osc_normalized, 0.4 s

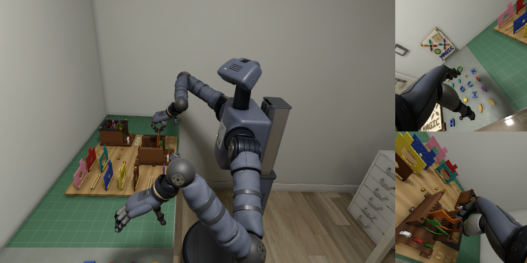R 432 -190 207, 8 -35 -93, 100 2 7, 0, tips 15 40 124, 23 53 125, 6 53 125, -10 43 55, -22 42 50. L 407 455 246, 0 0 -100, -100 0 0, 96, tips 15 12 123, 21 -106 124, 4 -106 125, -13 -107 122, -28 -104 102. Base. Camera 306 902 784, -7 -88 -46, -100 4 7

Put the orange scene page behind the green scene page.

[0.001, -0.007, -0.324, 0.021, -0.001, -0.002, 1.00, 0.000, 0.000, 0.000, 0.000, 0.000, 0.000, 0.000, 0.000, 0.000, 0.000, 0.000, 0.000, 0.000, 0.000, 0.000, 0.000, 0.000, 0.000, 0.000, 0.000, 0.000, -1.00, 0.000, 0.000, 0.000, 0.000, 0.000, 0.000, 0.000, 0.000, 0.000, 0.000, 0.000, 0.000, 0.000, 0.000, 0.000, 0.000, 0.000, 0.000]
